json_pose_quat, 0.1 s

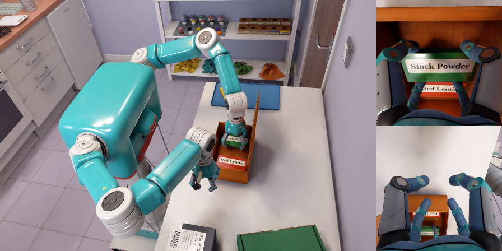R 426 -220 136, 0 0 -100, -69 73 0, 45, tips 0 -29 123, 29 0 123, 0 29 123, -29 0 123. L 487 54 50, -1 1 -100, 73 68 -1, 77, tips 0 49 124, 47 0 123, 0 -42 123, -41 0 123. Base. Camera 592 -751 973, -25 66 -71, 96 24 -11
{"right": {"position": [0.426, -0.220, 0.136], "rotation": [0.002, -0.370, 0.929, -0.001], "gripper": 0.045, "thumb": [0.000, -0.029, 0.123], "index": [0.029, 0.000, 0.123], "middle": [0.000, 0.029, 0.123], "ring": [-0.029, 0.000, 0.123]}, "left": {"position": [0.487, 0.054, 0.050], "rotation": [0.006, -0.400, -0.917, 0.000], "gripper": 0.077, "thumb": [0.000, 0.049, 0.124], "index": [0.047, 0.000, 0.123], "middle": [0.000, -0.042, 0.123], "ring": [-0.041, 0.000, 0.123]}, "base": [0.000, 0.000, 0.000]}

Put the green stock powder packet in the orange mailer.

{"right": {"position": [0.425, -0.220, 0.137]}, "left": {"position": [0.486, 0.054, 0.027], "rotation": [0.005, -0.400, -0.917, 0.000], "gripper": 0.062, "thumb": [0.000, 0.044, 0.123], "index": [0.032, 0.001, 0.121], "middle": [0.003, -0.031, 0.121], "ring": [-0.032, 0.001, 0.122]}}
